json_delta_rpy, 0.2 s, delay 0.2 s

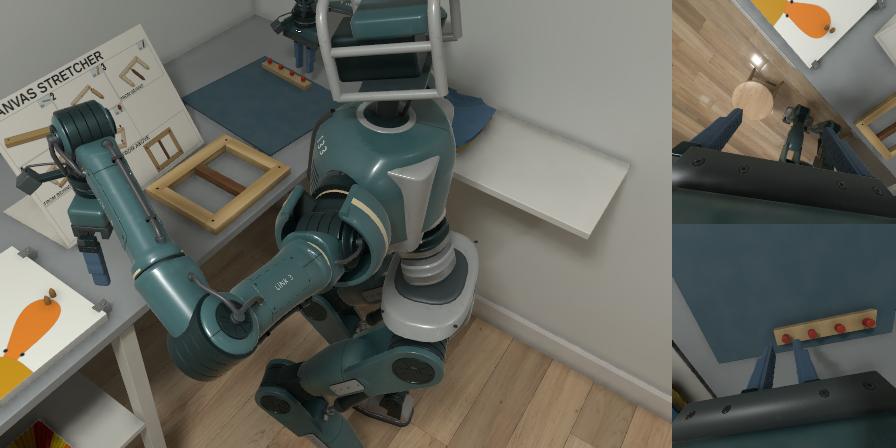R 360 -512 870, -1 1 -100, 93 -37 -1, 26. L 330 381 1072, 0 0 -100, 26 -97 0, 110. Base. Camera -139 901 1772, 18 -69 -70, -95 -31 6

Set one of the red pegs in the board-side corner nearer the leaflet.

{}
